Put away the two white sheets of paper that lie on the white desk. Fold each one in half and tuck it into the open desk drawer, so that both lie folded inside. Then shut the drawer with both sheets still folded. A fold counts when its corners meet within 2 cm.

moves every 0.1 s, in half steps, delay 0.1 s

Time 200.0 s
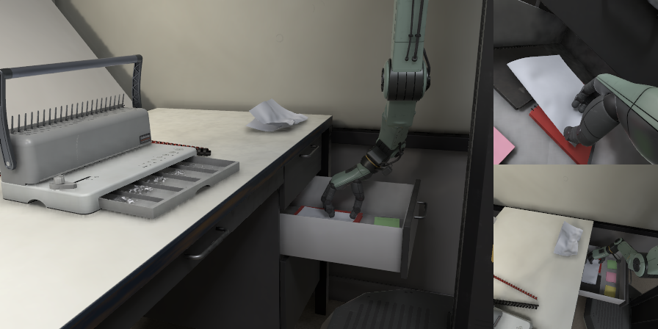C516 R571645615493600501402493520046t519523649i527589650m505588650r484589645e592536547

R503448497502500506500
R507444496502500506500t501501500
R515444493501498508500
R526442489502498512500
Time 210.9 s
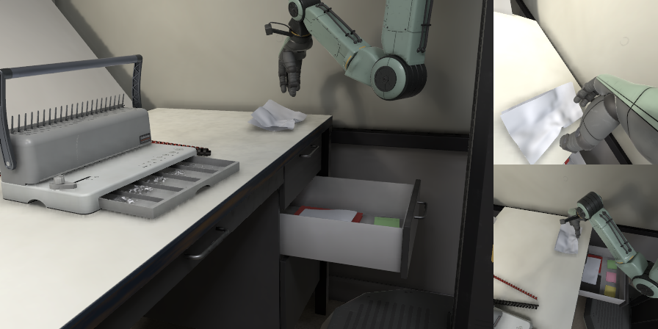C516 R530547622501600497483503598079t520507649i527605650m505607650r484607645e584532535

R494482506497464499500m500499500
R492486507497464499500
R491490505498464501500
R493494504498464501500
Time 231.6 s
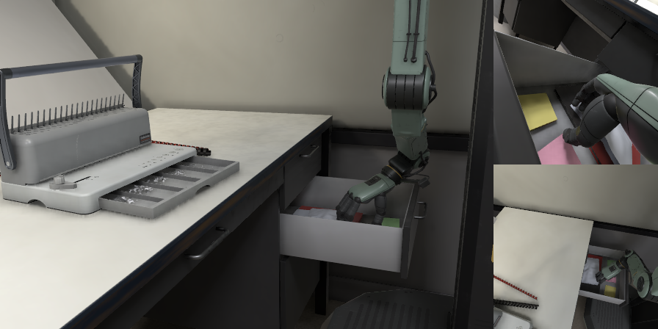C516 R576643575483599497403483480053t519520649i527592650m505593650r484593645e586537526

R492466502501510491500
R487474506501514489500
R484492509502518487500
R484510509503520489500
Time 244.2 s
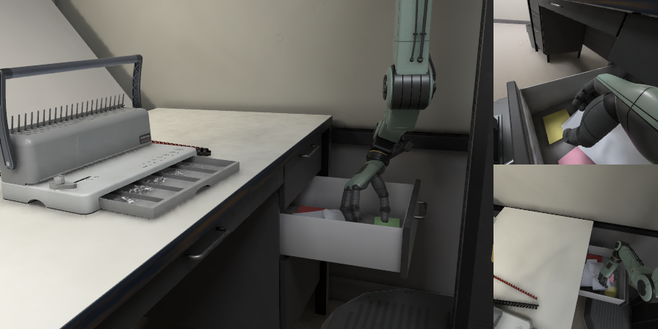C516 R581630569512592464404501471054t519520649i527593649m505593650r484593646e588537531

R495486567516506529500
R495488561514506525500
R496490552513506521500
R498492539509504516500
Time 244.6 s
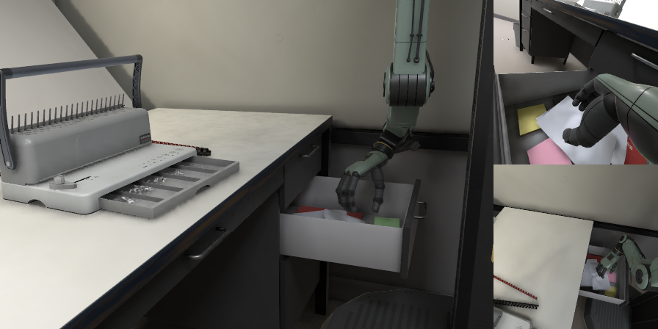C516 R579628584491596474404485475054t519520649i527593649m505593650r484593646e591536540

R498494526506502511500
hold
R499500503
R500500500502500499500
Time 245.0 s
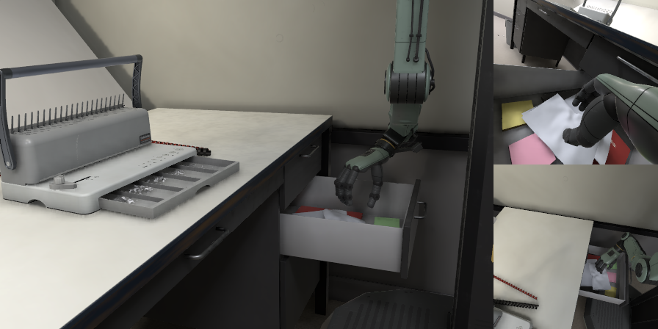C516 R578627588484596478405479476054t519520649i527593649m505593650r484593646e592536543

hold
hold
R500498500501506504500
R503496501504514505500
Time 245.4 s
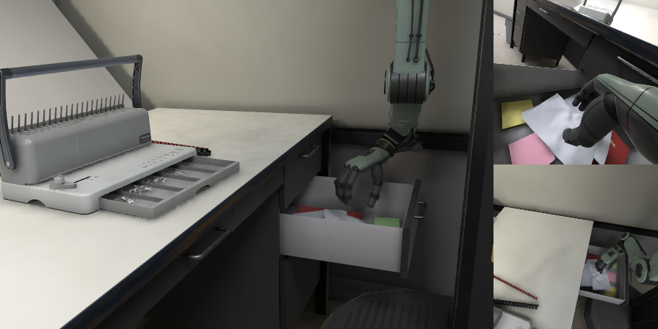C516 R578627589484596479405479476054t519520649i527593649m505593650r484593646e592536542

R505492503505522509500
R506490504506528513500
R506490504509532514500
R506490504509532514500
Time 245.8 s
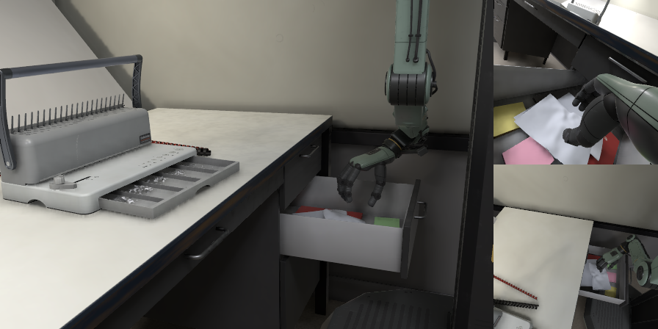C516 R579625590473595487404472493054t519520649i527593649m505593650r484593646e591537536

R504492505508532512500
R503492503508534512500
R503490503509534514500
R503490503509532514500
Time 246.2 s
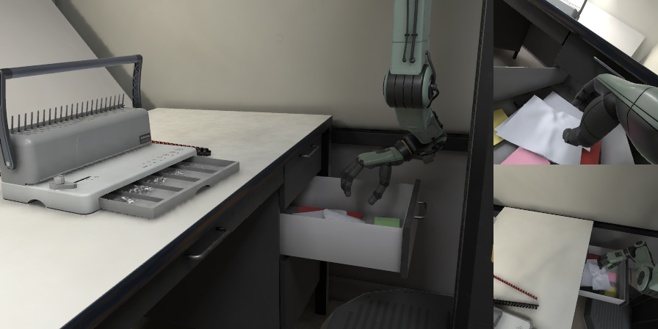C516 R579622591462592502409462515054t519520649i527593649m505593650r484593646e588537529

R506490504508532512500
R504490505508532512500
R503492503508530512500
R503494501508526510500
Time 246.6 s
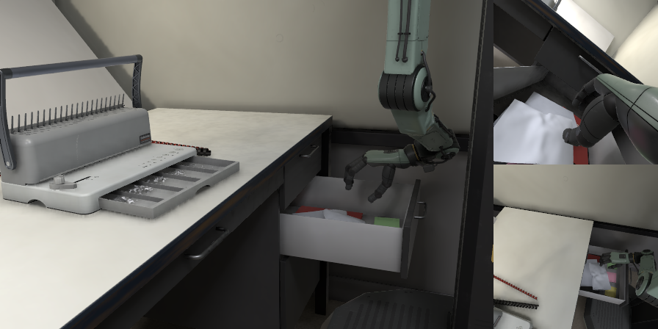C516 R580620593455587518420451534054t519520649i527593649m505593650r484593646e583537525

R501496502507520508500
R501496502504512505500
R501498502501506502500
hold
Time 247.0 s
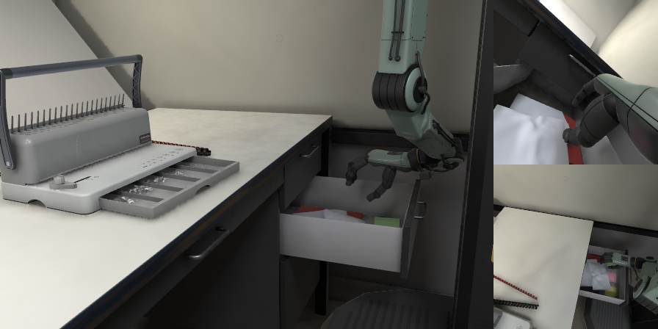C516 R580618594453584528428445542054t519520649i527593649m505593650r484593646e581537523

hold
R505490503497494497500t500498500i500502500m500502500r500502500
R516480505496488493500t500497500m500503500r500503500
R544470511496480489500t500497500
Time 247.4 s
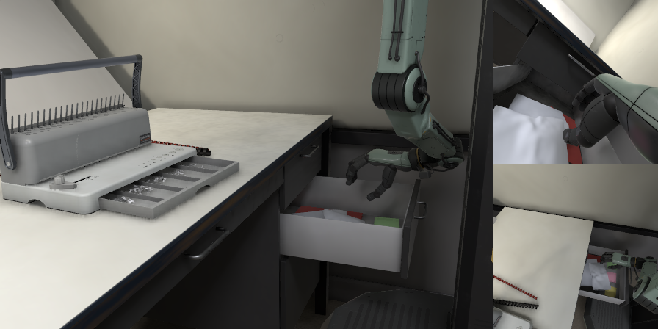C516 R581617594454585525426447541055t519519649i527594649m505594650r484594646e581537523

R570466515498476486500
R589470515499474484500
R595478509498476480500
R598486504496478476500
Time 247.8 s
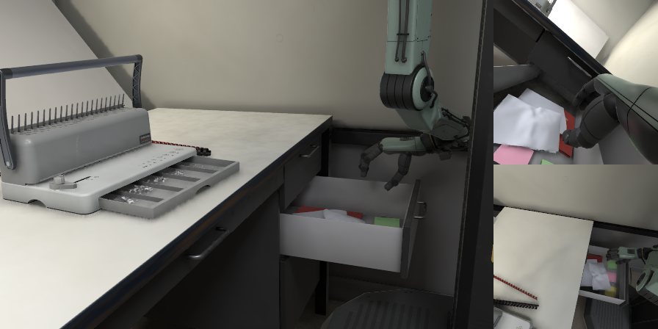C516 R597611596460590517414457527059t519517649i527595649m505595650r484596646e591537532

R597494500495478472500
R596502498495478472500
R596508496494480470500
R594512497493480471500
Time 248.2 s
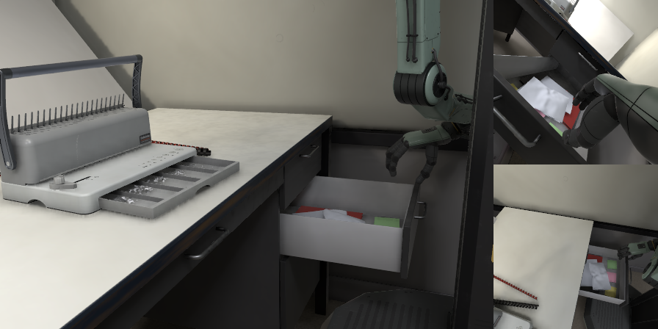C516 R619610596477597509404476513059t519517649i527595649m505596650r484596646e601535540

R591516495493478471500
R589522496493476473500
R585528497493476479500
R563526500493480492500
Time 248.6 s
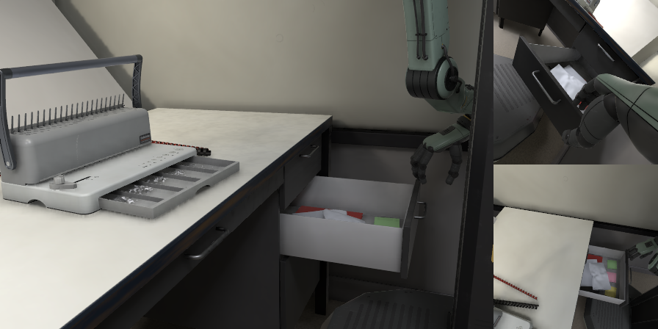C516 R640615595496600503400496497059t519517649i527595649m505596650r484596646e612532549

R539520502495486504500
R517510501498492507500
R504502501499498509500
hold
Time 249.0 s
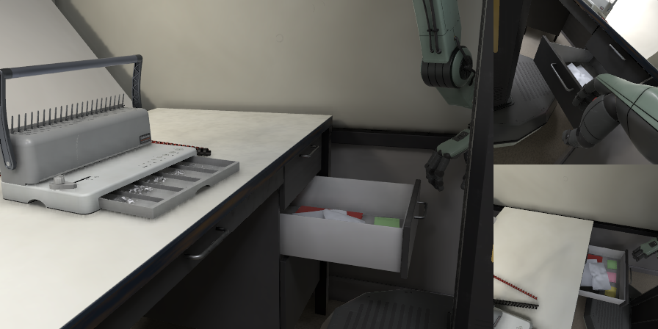C516 R647619595493600500401493488059t519517649i527595649m505596650r484596646e621528555

hold
hold
hold
R498508501e497512499
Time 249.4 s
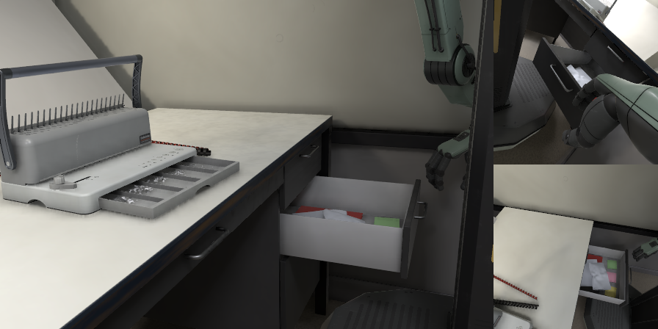C516 R647619595491600499401491489059t519517649i527595649m505596650r484596646e621528556

R498524501e499526498
R500540500e502536499
R502550499e505538503
R500550500e505540503
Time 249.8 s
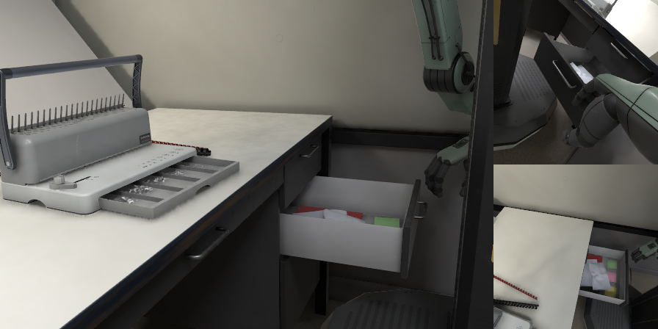C516 R647627595491600499401491489059t519517649i527595649m505596650r484596646e622534556

R500542500e500540500
R500538500e499540498
R500540500e499540498
R500538500e497542499
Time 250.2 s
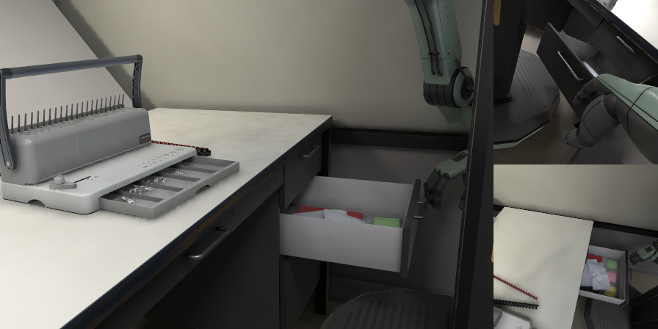C516 R647636595491600499401491489059t519517649i527595649m505596650r484596646e622543556

R500526500e494546494
hold
R500502500
hold
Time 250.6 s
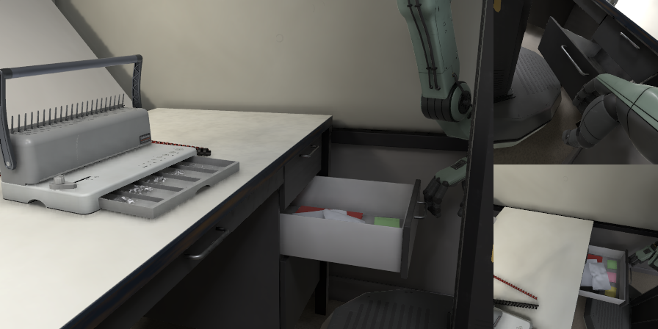C516 R647640595491600499401491489059t519517649i527595649m505596650r484596646e621549556

hold
hold
R490500503504498505500
R481500506509494508500
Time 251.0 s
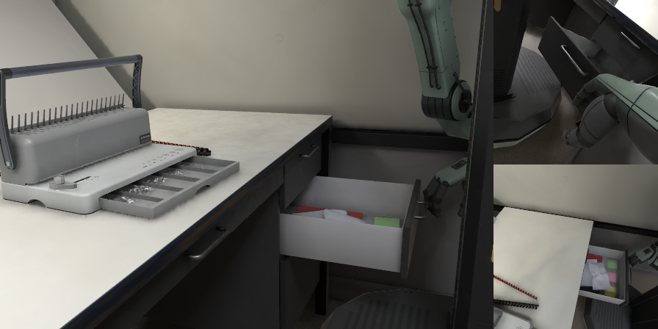C516 R646640595490599500401490488059t519517649i527595649m505596650r484596646e621549556

R477500507509492510500
R475500508510494511500
R476500510512494511500
R472502511512492511500
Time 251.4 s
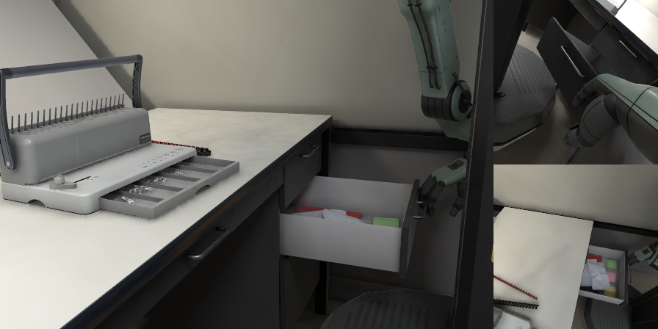C516 R641640598482598508403484482059t519517649i527595649m505596650r484594646e621549556

R466502513513490513500r499503500
R463500514515490514500r499504500
R457500516516488516500
R451502518516488518500r499506500
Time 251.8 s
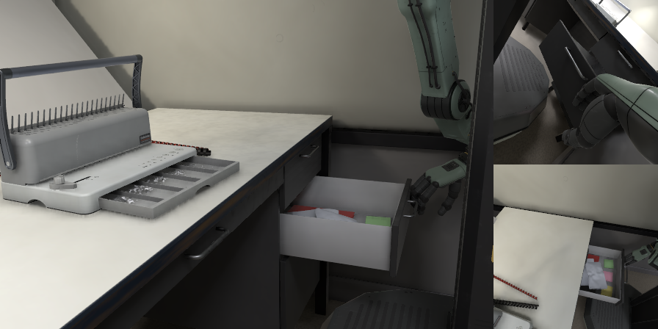C516 R633640601471594516407476472059t519517649i527595649m505596650r484593645e621549557

R446502522515496520500r499507500
R442502523509506520500
R439500524502514520500r499507500
R437500527498520520500
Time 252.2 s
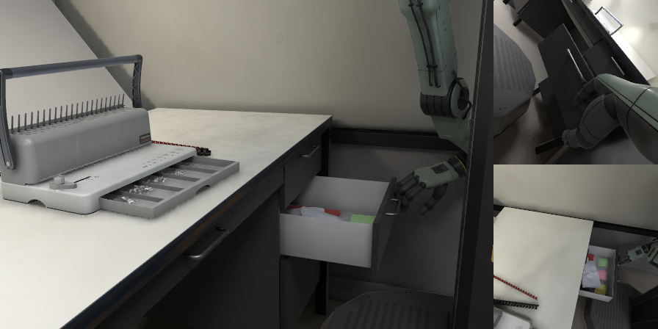C516 R620640606457587524411464473059t519517649i527595649m505596650r484596645e621548559

R437500527495522518500
R437502527494522519500r498504500
R439502526492524520500
R440502528489524518500
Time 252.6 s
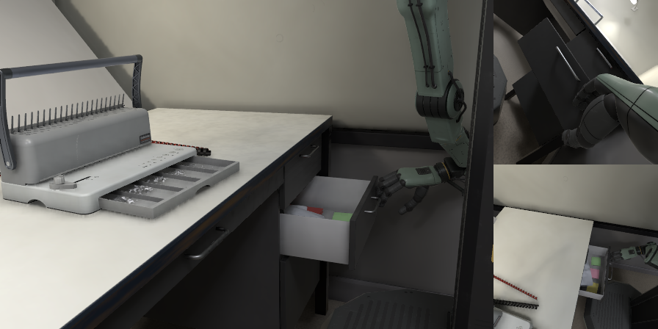C516 R606640613449582527414450490059t519517649i527595649m505596650r484598645e618549560

R439502526485524520500r499502500
R439502526483526518500
R442500528481526519500
R442500528481524519500r499501500
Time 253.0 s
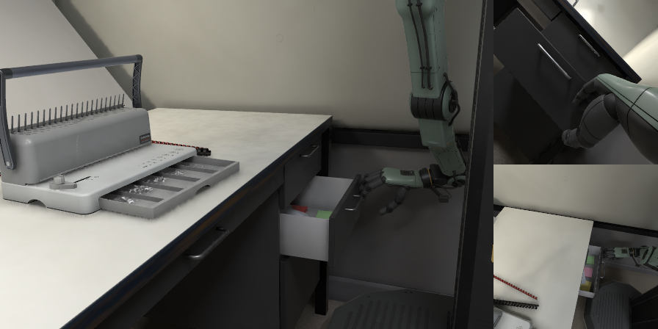C516 R593640619443577527423438514058t519517649i527595649m506593649r483599645e614550560

R441502526484522516500m499503501r500499500
R440502524489518512500r501497500
R443500525494510506500m499505501
R445500524499504503500m499505501
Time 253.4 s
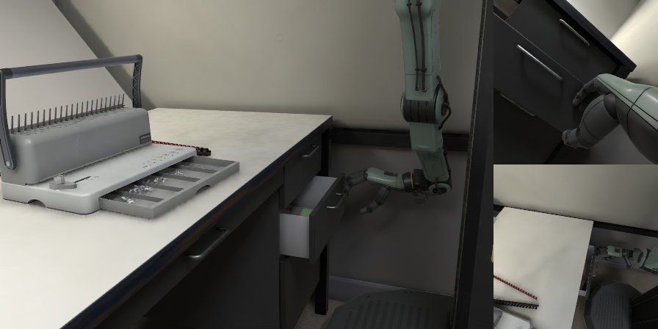C516 R580640624439574526431433529058t519517649i527595649m505593650r484597645e607552559

R452502522m499506501
R459502518
R465500516m499505500
R468500512
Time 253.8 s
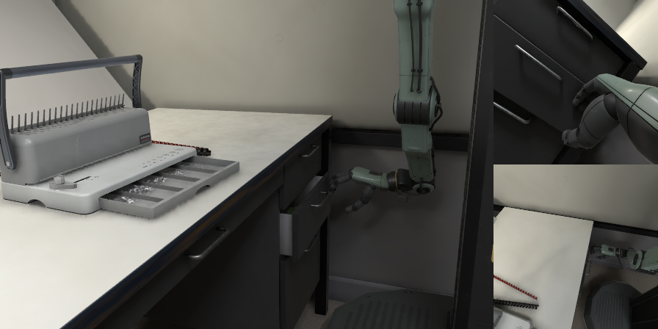C516 R570640628439574527432433529059t519517649i527595649m505595650r484597645e603553559

R474498511
R480498509
R482500508m500505500
R484500508
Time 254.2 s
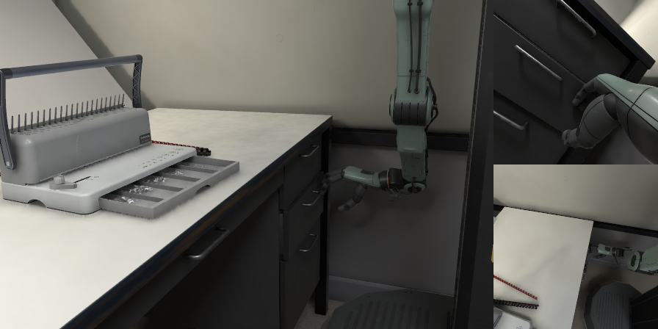C516 R565640630439574527432433529059t519517649i527595649m504596650r484597645e601553559

R491500505m501504500
Rm501500500
Rm501501501
hold
R499502498m500501501
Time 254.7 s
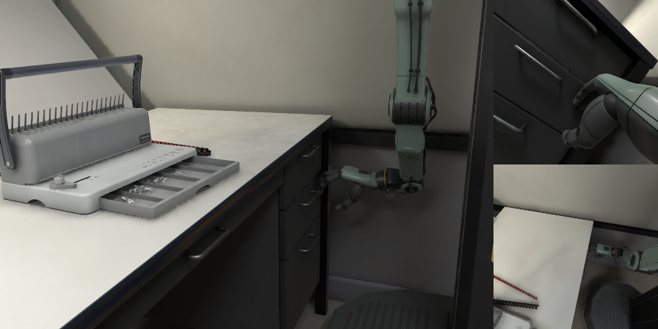C516 R564640631438574527432433529060t519517649i527595649m505597650r484597645e601553560

R511502494
R525500487t500498500i500503500m500502500r500501500
R539498483t500495500i500506500m500504499r500505500
R546494481t500491500i500509500m500507499r500508500
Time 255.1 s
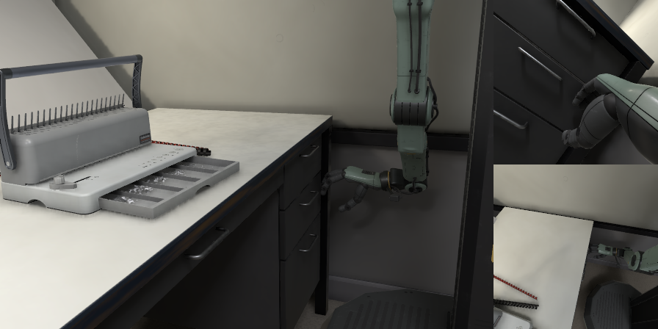C516 R569640629438574527432433529064t519515649i527598650m505599650r484598645e602553558

R556488478t500489500i500510501m500509500r500511500
R561482474t500488500i500511500m500510500r500511500
R560480472t500488500i500511500m500511500r500511500
R555482476t500489500i500511500m500511500r500511500
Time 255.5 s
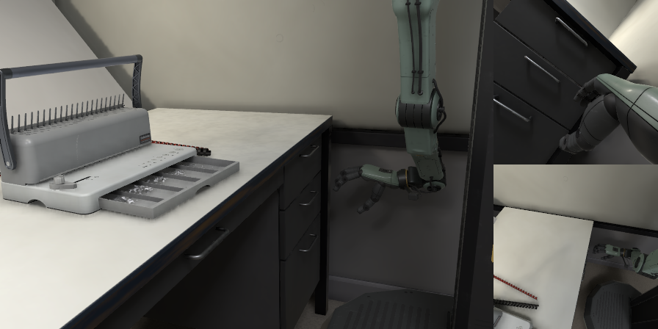C516 R582636623439574528432433529091t519501649i527611650m505611650r484612645e605554553

R544486481t500489500i500507501m500511500r500510500
R531490486t501490499i500510499m500511500r500509500
R516496492r500508500
hold
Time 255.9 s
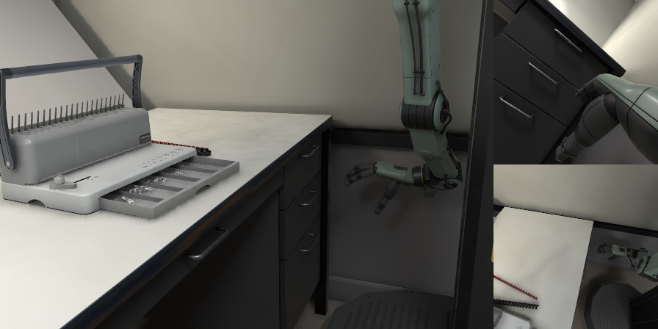C516 R589634620439574528432433529115t520488648i527623649m505625650r484624646e607554552

hold
hold
hold
hold
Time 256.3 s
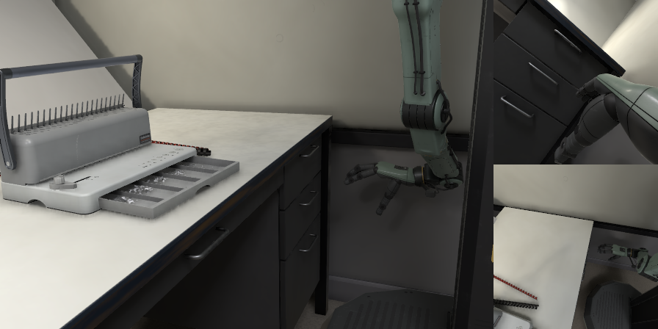C516 R589634620439574527432433529115t520487648i527625649m505625650r484626646e607554552

hold
hold
hold
hold
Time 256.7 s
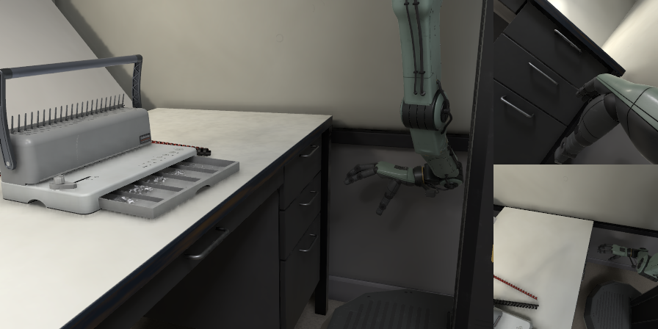C516 R589634620439574527432433529115t520487648i527625649m505625650r484626646e607554552

done
